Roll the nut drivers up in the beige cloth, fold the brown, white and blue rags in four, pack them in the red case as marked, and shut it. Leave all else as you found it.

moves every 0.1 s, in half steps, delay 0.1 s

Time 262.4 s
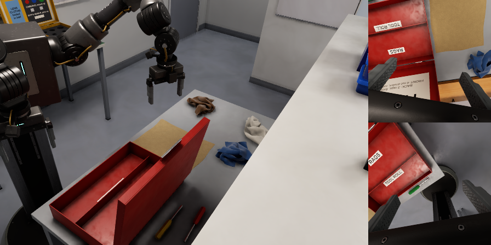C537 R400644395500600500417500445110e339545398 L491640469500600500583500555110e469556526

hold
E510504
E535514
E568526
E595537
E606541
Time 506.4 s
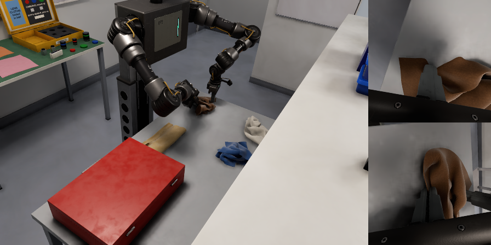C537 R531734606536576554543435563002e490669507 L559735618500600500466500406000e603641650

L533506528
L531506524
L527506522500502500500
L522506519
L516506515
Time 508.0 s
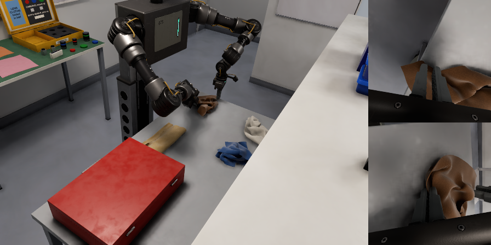C537 R531734606536577554543436563002e490669507 L568732626500600499465499406010e606636666

L508480511482500506507
L512484519474498509500
L514486525473500510506
L513486528474500509500
L514488529474500509506
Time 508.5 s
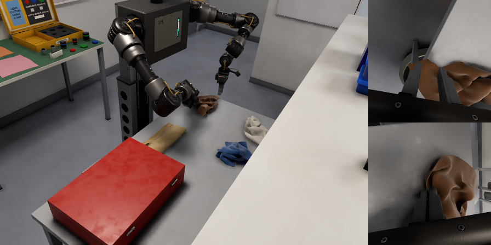C537 R532734606536577554543436563002e490669507 L570727630495599484466484407029e605633688

L514490525474500509500
L512494523473500510500
L510498520473500510500
L509504518473500510504
L508512517474500509500
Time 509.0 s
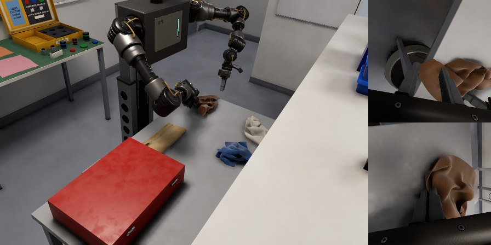C537 R532734606536576554543436563002e490669507 L573725636487592463469461414035e594631716

L506518515474498509500
L506522515473498510500
L505524516472500509504
L504524515473500508500
L503524510474500509500
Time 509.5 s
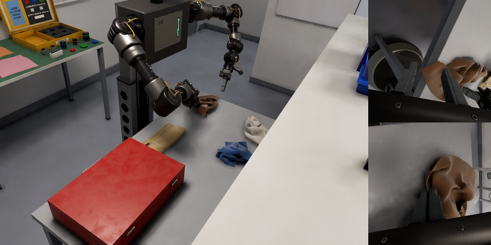C537 R532734606536576554543436563002e490669507 L575729640480580443473439425043e586632727

L502518506474500509500
L500512503474500509500
L500506503
L500504500494500502503
hold
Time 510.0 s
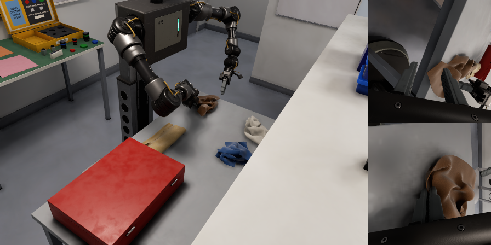C537 R532734606536577554543436563002e490669507 L575733642474565428478424439043e584635728

hold
hold
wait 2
L491502502500488500500
L482506503500478500497
L474510502500474500500e492508506
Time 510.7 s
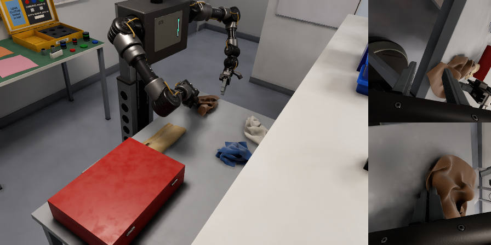C537 R532734606536576554543436563002e490669507 L575733642476564427479423439046e584636728

L472510499500474500500
L476508495500474500500
L480506493500474500493
L486504488500480500500
L490504483500488500494
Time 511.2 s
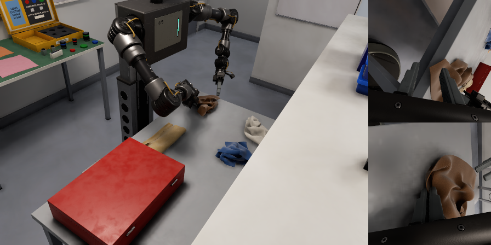C537 R532734606536576554543436563002e490669507 L569735642491565424493424436037e582639730

L492502479500492500500
L494502479500492500494
L497500482500492500500
L498500487500492500500
hold
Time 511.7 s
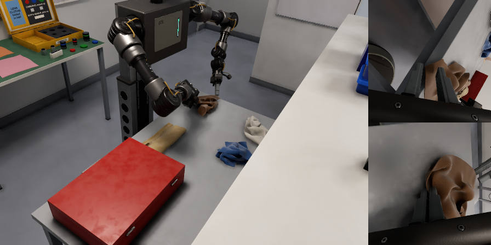C537 R532734606536576554543435563002e490669507 L567736637499565424499424435024e582643727

hold
L500500500
L500500500500500500492
hold
L500500497
hold
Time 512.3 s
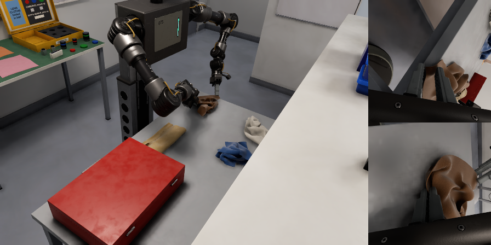C537 R532734606536576554543436563002e490669507 L567736636502565424501424435016e582644727

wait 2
L500500500500500500492
hold
L500500500500500500503
hold
L500500500500500500495
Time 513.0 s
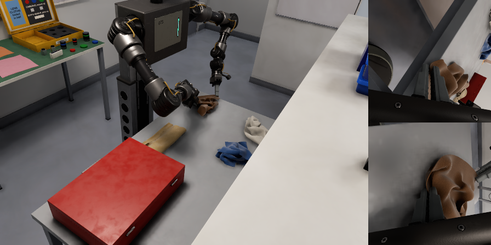C537 R532734606536576554543436563002e490669507 L567736635502565424501424435008e582644727

hold
hold
hold
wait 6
R502496499498506501500 L503494498505504506500
R502490496495510504500 L508486494511506514500
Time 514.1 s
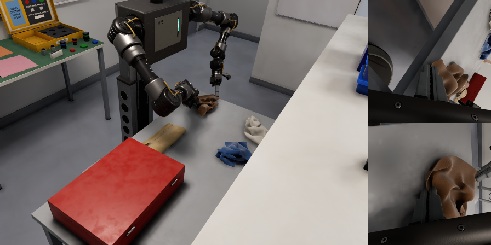C537 R532734606536576554543436563002e490669507 L567736635502564424501424436002e582644727

R503482490494514505500 L513478490513508518500
R502478489494514505500 L512474489515508516500
R502474489495512504500 L512470489515510516500
R503472488495512504500 L514468489515508516500
R504472485494516509500 L516470491516500515500
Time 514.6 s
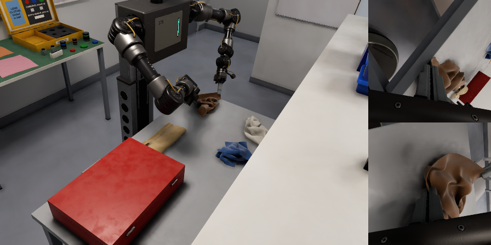C537 R532730604539580546551440561002e494666508 L569731633488571431507431428002e585637726

R502472483496520515500 L514470489517492512500
R503472480499522518500 L513468488518486511500
R503470478499522518500 L514466485517486510500
R506468475499522518500 L511466482518486511500
R507468472498522517500 L512466479518486511500
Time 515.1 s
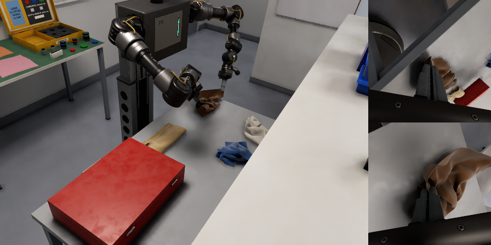C537 R533723600537584539566447553002e502656509 L573724631484578440517442420002e588632724

R508468471498522517500 L510466480517486510500
R508464471499522518500 L509464478517486510500e528478461
R509464468499522518500 L506462478517486510500
R508464467499522518500 L504462479519486508500
R506462468499522518500 L503462480520486510500
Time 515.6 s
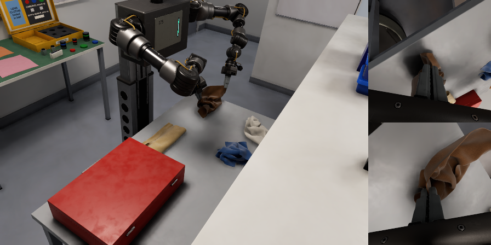C537 R535714592529590531583460538002e509642510 L575714625483586451534458416002e595628715

R506462468499522518500 L503460480518486511500
R504462469498522517500 L498460481517486510500
R504462469498522517500 L497460482517486510500
R503460470499522518500e504442492 L496460485517486510500
R503460470499522518500e505430496 L493460488517486510500
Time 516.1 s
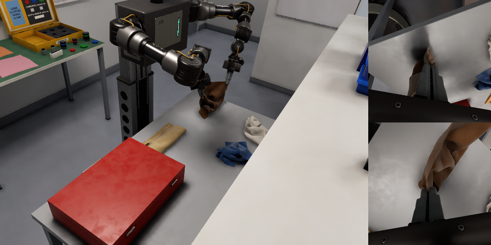C537 R536704584521595525594474521002e511629508 L576704621481591463547475416002e601622704

R501458472498522514500e505422496 L490458487516486505500
R500454473496524511500 L490454487514486499500
R497450470494526509500 L491450484514486495500
R498448467493526508500e493430498 L490448483514486495500
R498446464493526508500e489414498 L488446481514484495500
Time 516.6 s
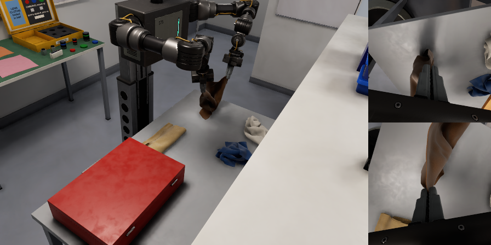C537 R537694577514597520599485503002e511612507 L574694618482594472557486419002e605613693

R498444467494524509500e486422498 L487444482514484495500
R496442468494524509500e483434498 L487442482512484496500
R496444468494526509500e480432500 L487442480512486496500e496432441
R495444466494526509500e475422504 L487444482514486495500e490422440
R494446469494526509500e477432502 L487446482514486495500e484416442
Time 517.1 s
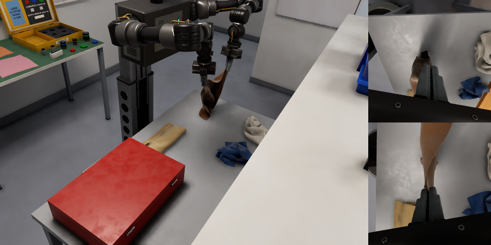C537 R536679568510599511597492479002e507593506 L571678613491598481568492427002e606598678

R494448472493526508500 L488450484514484495500e483424450
R494454475493526508500 L489454486512484496500e480438453
R495458476494526509500e482452509 L490458487512484496500e476440455
R497464480494524509500e481446514 L493464488512486496500e472438459
R497472482494524509500e488456517 L494472492514486495500e473448460
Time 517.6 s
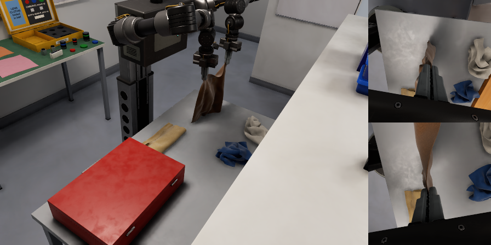C537 R534666561505600504590497457002e502579507 L568665609497600492577497437002e601580665

R495478486495524506500 L495478494512486496500
R498488494496516505500 L498488497509490498500
R500496497
hold
hold
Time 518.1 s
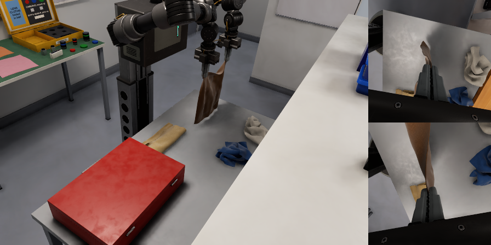C537 R534661558500600500583500444002e500572510 L567661607500600500583500444002e597572658

hold
hold
hold
hold
hold
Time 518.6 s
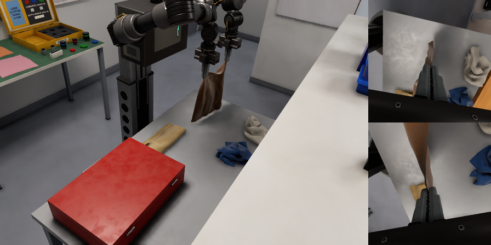C537 R534661558500600500583500444002e500572510 L567661607500600500583500444002e597572658

hold
hold
hold
hold
hold
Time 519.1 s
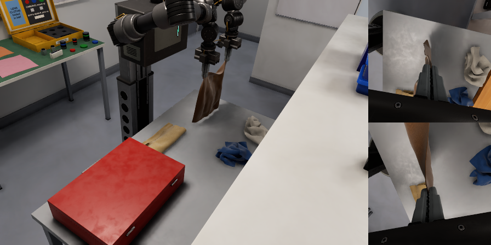C537 R534661558500600500583500444002e500572510 L567661607500600500583500444002e597572658

hold
hold
hold
hold
hold
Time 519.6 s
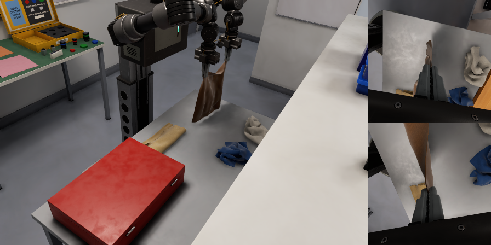C537 R534661558500600500583500444002e500572510 L567661607500600500583500444002e597572658

hold
hold
hold
hold
hold
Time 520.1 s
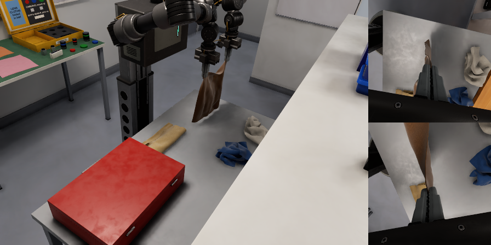C537 R534661558500600500583500444002e500572510 L567661607500600500583500444002e597572658

hold
hold
hold
hold
hold
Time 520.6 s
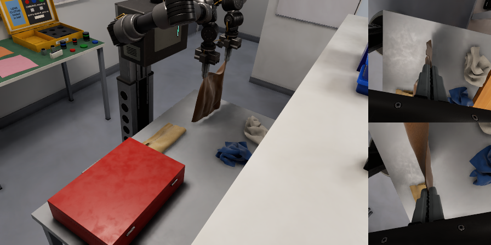C537 R534661558500600500583500444002e500572510 L567661607500600500583500444002e597572658

hold
hold
hold
hold
R502510499 L504510499
